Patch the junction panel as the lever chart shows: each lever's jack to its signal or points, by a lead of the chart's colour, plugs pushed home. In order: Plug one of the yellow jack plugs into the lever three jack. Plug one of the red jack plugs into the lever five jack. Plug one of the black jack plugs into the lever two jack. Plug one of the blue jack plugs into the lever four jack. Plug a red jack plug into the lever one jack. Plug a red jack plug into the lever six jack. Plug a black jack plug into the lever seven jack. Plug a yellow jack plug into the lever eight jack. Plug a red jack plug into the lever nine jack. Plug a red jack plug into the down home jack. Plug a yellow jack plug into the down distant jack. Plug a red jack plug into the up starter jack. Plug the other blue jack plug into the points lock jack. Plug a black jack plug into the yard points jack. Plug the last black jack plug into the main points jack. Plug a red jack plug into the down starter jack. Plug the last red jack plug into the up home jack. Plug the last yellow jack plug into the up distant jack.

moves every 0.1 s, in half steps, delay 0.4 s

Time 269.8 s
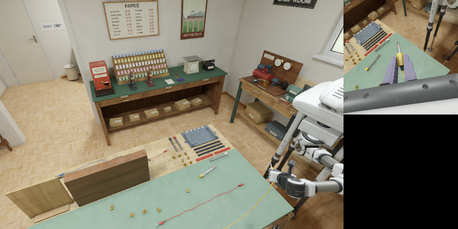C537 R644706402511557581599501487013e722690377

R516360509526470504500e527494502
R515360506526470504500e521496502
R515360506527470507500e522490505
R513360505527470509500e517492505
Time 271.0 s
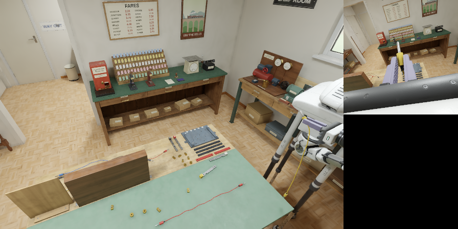C537 R653624408452510587588500548013e738684379

hold
hold
hold
hold
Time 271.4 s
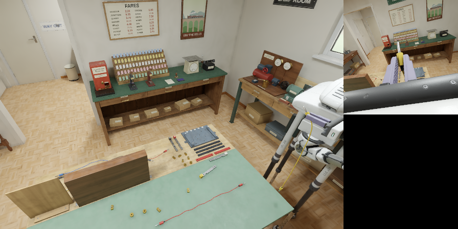C537 R653619407449506586586500551013e738684379

hold
R500498500
hold
B499499501
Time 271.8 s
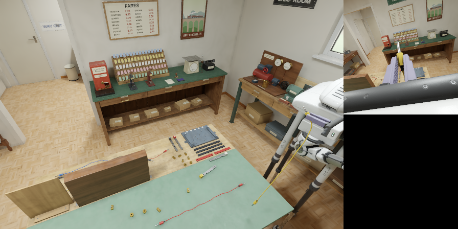C537 R653619407449506586586500551013e738684379

B497497502
B495495504
B494494506
B492492508
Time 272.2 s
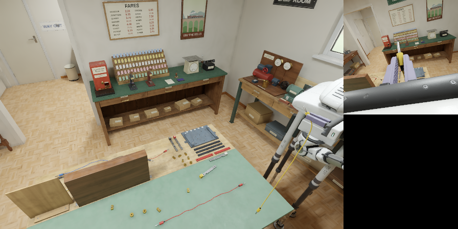C537 R653619407449506586586500551013e738684379

B490490510
B488487512
B486486513
B484484515
